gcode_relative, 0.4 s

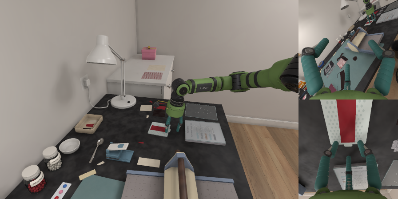R 219 -588 23, 8 -9 -99, -32 -94 6, 56. L 394 50 255, 11 -99 -7, -98 -9 -16, 102. Camera 681 -78 555, -48 -74 -48, -84 55 0

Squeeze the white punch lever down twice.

T1 G91 G1 X40.8 Y5.9 Z56.3 A-4.3 B-3.9 C1.1 S16.9
